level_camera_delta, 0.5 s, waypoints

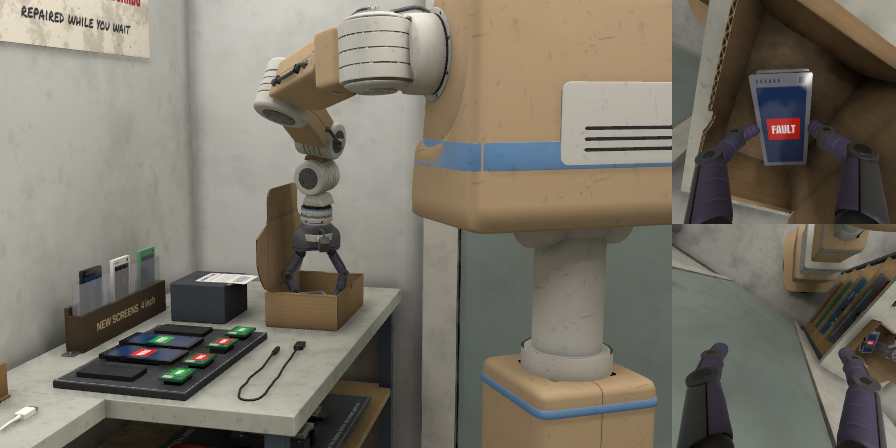R 463 -77 1516, 0 100 0, -96 0 -28, 126, tips 0 -74 146, 0 74 147. L -41 359 1546, -2 99 10, -97 0 -25, 54, tips 0 35 146, 0 -36 146. Base. Camera 398, 0 14 99, 100 0 0

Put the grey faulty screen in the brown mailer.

R500500500 L500517500500500500485t500489498i500518497 B500500500
